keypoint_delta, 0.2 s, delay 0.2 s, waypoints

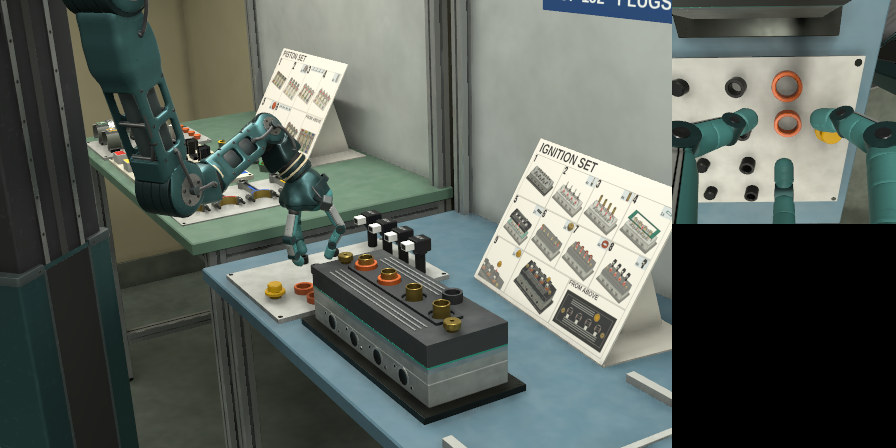R -86 626 1662, 1 100 -1, -100 1 6, 52, tips 0 -35 153, 30 17 152, -29 17 152. Base. Camera 715, -2 33 95, 100 6 0

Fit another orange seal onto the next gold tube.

R485524519494500506503499500i500500500m500500500 B500500500
